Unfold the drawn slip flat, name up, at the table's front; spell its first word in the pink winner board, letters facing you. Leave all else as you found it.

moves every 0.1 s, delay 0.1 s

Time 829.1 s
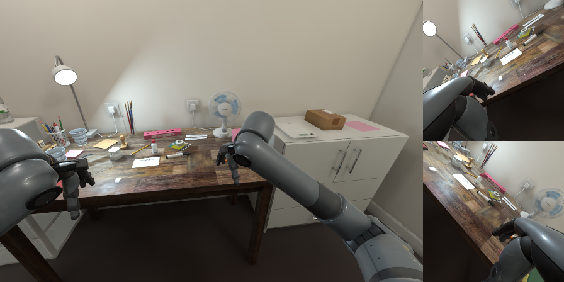C527 R516588365500600500463500593096t517487622i529606624m506607625r482607621e590591305 L414584330501600500538499407096t517513622i529394623m506393625r482393621e383579238 E478528

hold
R500498500 L500498500
R500494500e500494500 L500494500e500494500
R500488500e500487500 L500488500e500487499
R500482500e500482500 L500482499e500482499
R500478499e500479501 L500478499e500480501
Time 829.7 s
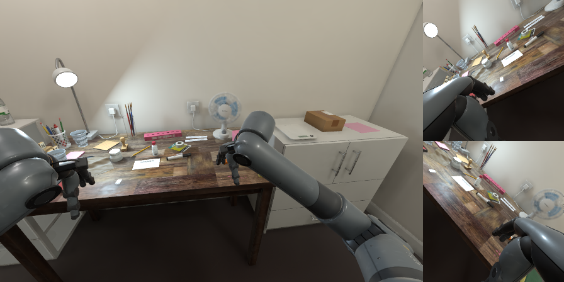C527 R516588365500600500463500593096t517487622i529606624m506607625r482607621e590591305 L414584330501600500538499407096t517513622i529394623m506393625r482393621e383579238 E478528

R500475499e499478502 L500475500e500479502
R500477500e499479501 L500477500e500479501
R500478500e499479500 L500479500e500479500
R500479500e500479500 L500479500e500479500
R500480500e500480500 L500479500e500479500
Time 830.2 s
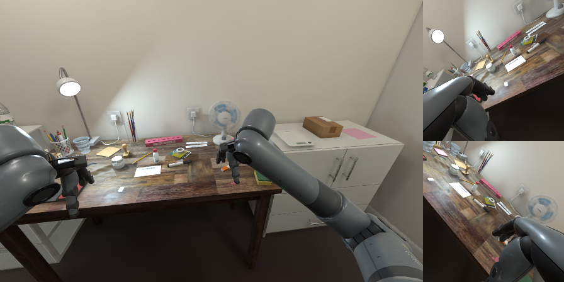C527 R516587365500600500463500593096t517487622i529606624m506607625r482607621e590591306 L414583330501600500538499407096t517513622i529394623m506393625r482393621e383580239 E478528

R500480500e500480500 L500480500e500480500
R500479500e500480500 L500480500e500480500
R500479500e500480500 L500479500e500480500
R500480500e500480500 L500479500e500479500
R500481500e501480499 L500480500e500480499
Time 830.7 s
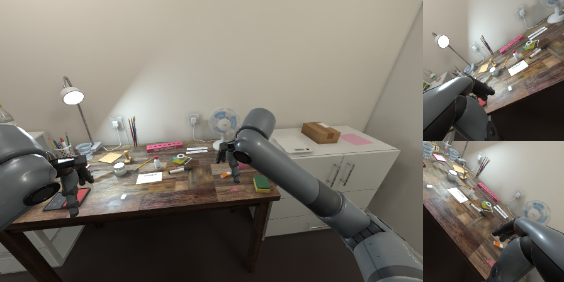C527 R516586365500600500463500593096t517487622i529606624m506607625r482607621e589590306 L414582330501600500538499407096t517513622i529394623m506393625r482393621e383579239 E478528

R500480499e501479499 L500480500e500480499
R500479499e501479500 L500479499e500479499
R500480500e500480500 L500480499e500480500
R500480500e500481500 L500481500e500480500
R500483500e501482499 L500483500e500481499
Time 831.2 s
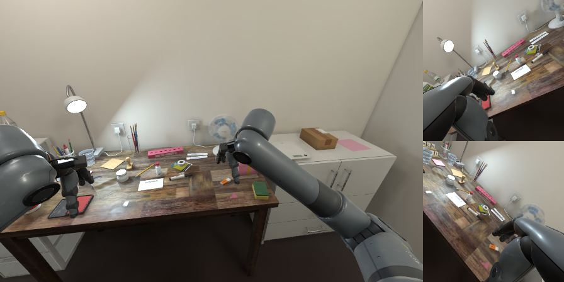C527 R516587365500600500463500593096t517487622i529606624m506607625r482607621e590590305 L414583330501600500538499407096t517513622i529394623m506393625r482393621e383579238 E478528

R500488500e502484497 L500488500e500484498
R500494500 L500494500
R500498500
hold
hold
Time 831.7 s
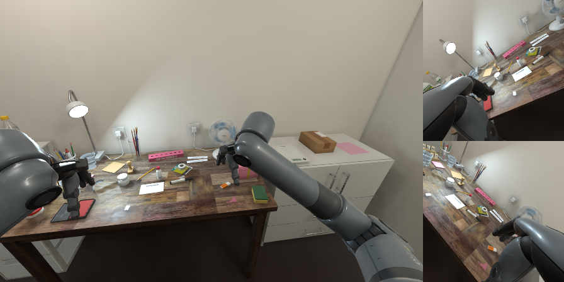C527 R516588365500600500463500593096t517487622i529606623m506607625r482607621e590591305 L414584330501600500538499407096t517513622i529394623m506393625r482393621e383579238 E478528

hold
hold
E512503
L500500500 E538511
E571520
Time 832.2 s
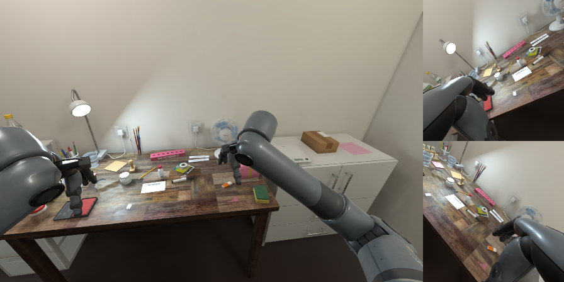C528 R523588364500600500468500595096t517487622i529606623m506607625r482607621e594590300 L420584335501600500533499406096t517513622i529394623m506393625r482393621e383579244 E482528

E598527
E611530
E604529
E579522
hold
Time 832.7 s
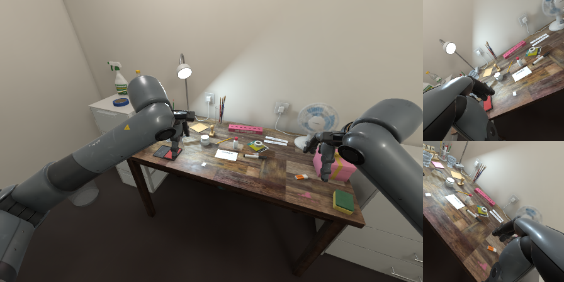C537 R594584333501600500523500597096t517487622i529606623m506607625r482607621e620587241 L490580363501600499478499402096t517513622i529394623m506393625r482393621e411575305 E514537

hold
hold
hold
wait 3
Lt502499500i500499499
Lt527482503i501490496m500494499r500498500
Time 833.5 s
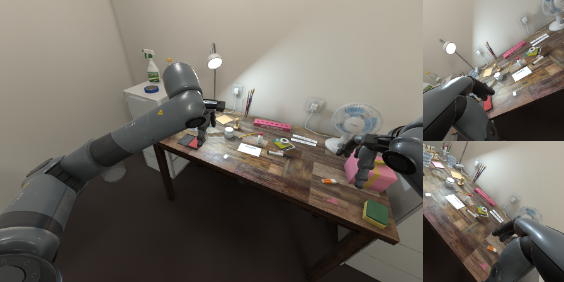C538 R598584329501600500527500596096t517487622i529606623m506607625r482607621e620586236 L496580363501600499474499403096t517513622i529394623m506393625r482393621e415575309 E516538

Lt554453493i502481490m500481496r499489496
Lt557425474i504469478m500471490r498476488
Lt525412456i503473478m500465481r497474484
Lt491428459m500477485r498477482
hold
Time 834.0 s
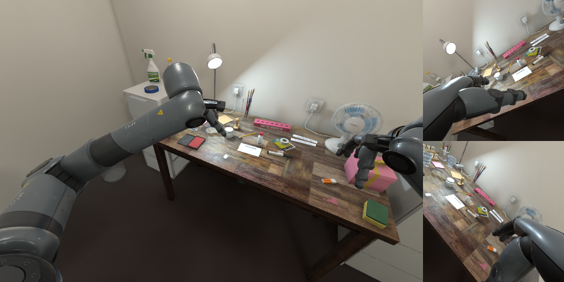C538 R598584329501600500527500596096t517487622i529606623m506607625r482607621e620586236 L496580363500600499474499403042t578415583i533359599m506354608r479364605e415575309 E516538

Lt487486492i500501501m500496496r499493493
Lt494502504i498518517m500514510r500502502
Lt493517512i495549529m500556519r503534520
Lt484530513i492578524m500594494r508582510
Lt472541505i493574509m500584461r508593470
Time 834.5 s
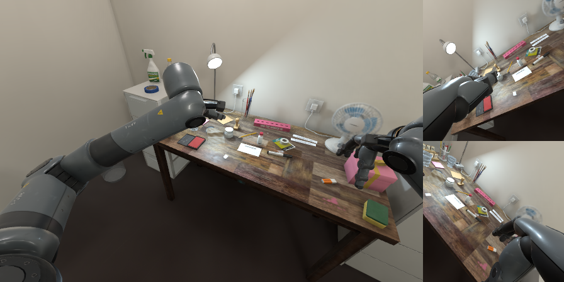C538 R598584329501600500527500596096t517487622i529606623m506607625r482607621e620586236 L496580363501600499474499403003t559410584i529390622m506389624r481379614e415575309 E516538

Lt468540495i496547498m500546456r505562449
Li498522495r501520459
Lt489512494i500505498
Lt492504496i500496501m500500495
Rt502501501i500501499 Lt492503495
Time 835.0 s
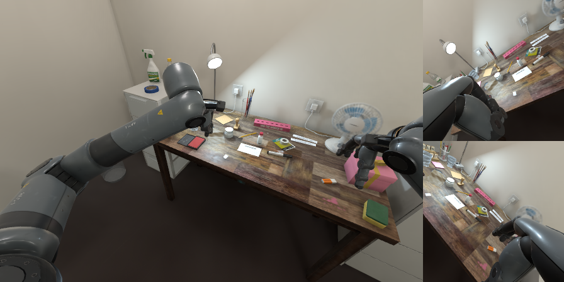C538 R598584329501600500527500596096t517487622i529606623m506607625r482607621e620586236 L496580363500600499474499403000t535452586i523464618m506456578r487460568e415575309 E516538

Rt527518503i501510496m500506499r500502499 Lt492504496i501489505m500500497r500500499
Rt554547493i502519490m500519496r499511496 Lt492504495
Rt557575474i504531478m500529490r498524488 Lt492504496
Rt525588456i503527478m500535481r497528483 Lt493504495
Rt491572459m500523485r498519487 Lt493504496i501488505
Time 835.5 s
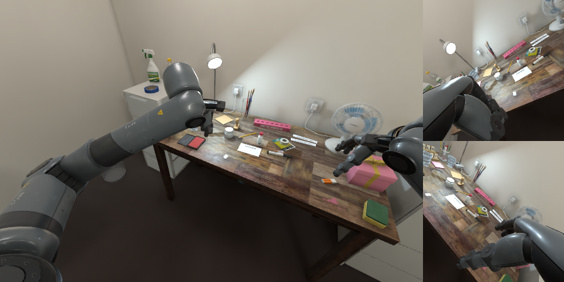C538 R598584329501600500527500596060t583560599i532636604m506638615r480630610e620586236 L496580363500600499474499403000t534454586i523462619m506456575r487460567e415575309 E516538

Rr499510492 Lt493504496i501489505
Rt487514492i500499501m500503496r499505495 Lt497502497
Rt494498504i498482516m500486510r500498501 Lt497501498
Rt493483511i495451529m500445519r503469516 Lt497499499i500501500
Rt484470513i492422524m500407494r507420507
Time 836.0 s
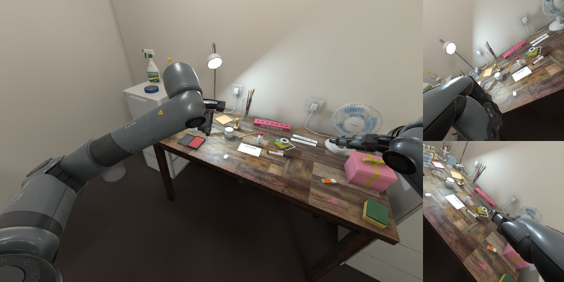C538 R598584329501600500527500596022t562597579i532631608m506640612r479637604e620586236 L496580363501600499474499403000t526458581i524451624m506456575r487460567e415575309 E516538

Rt472459505i493425509m500415461r508409468
Rt469460495i495451497m500454456r504439449 Lt499499499
Rt478474495i498480496r501480460 Li500501500
Rt488487494m500497493
Rt489494497m500499495r500499496
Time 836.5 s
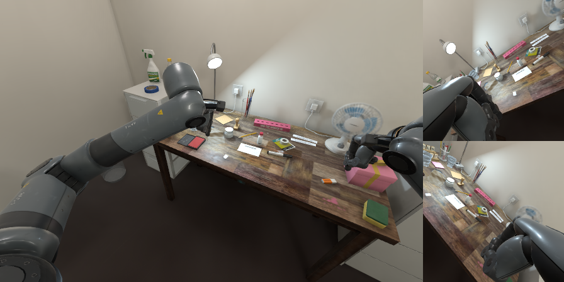C538 R598584329501600500527500596000t535549587i523540621m506544580r487540569e620586236 L496580363501600499474499403000t524457581i524452624m506456575r487460567e415575309 E516538

Rt492497495i500505502r500500498 B500500502
Rt492497496 B500500510
Rt492497495 B500500524
Rt492496496 L498500500 B500500539
R497500501t493496495 B500500551
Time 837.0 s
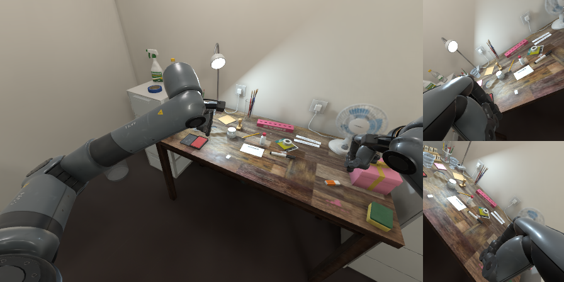C538 R598584330500600500527500596000t535546586i523536619m506544575r487540567e619586239 L496580363500600499474499403000t524456581i524452624m506456575r487460567e412575308 E516538

Rt493495496i501510504 B500500560
B500500567
R499499500t493495496i501511505 L499500499 B500500571
Rt493495495i501514507 B500500573
Ri501511505 B500500573
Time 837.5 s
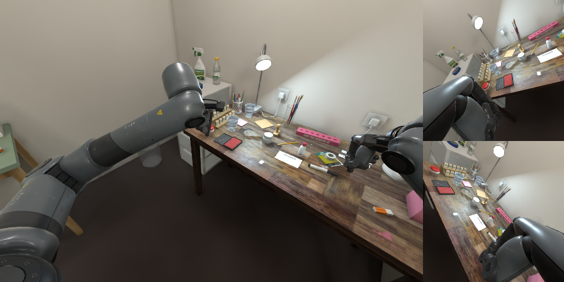C538 R597584330500600500527500596000t531542583i523541621m506544575r487540567e619586240 L495580363500600499474499403000t524456581i524452624m506456575r487460567e411575306 E516538

R500500500t499500498 B500500570
Rt498501498i500501501 B500500564
B500500555
Rt498501499 B500500545
R501500499t498502499i500501500 L502499500 B500500533
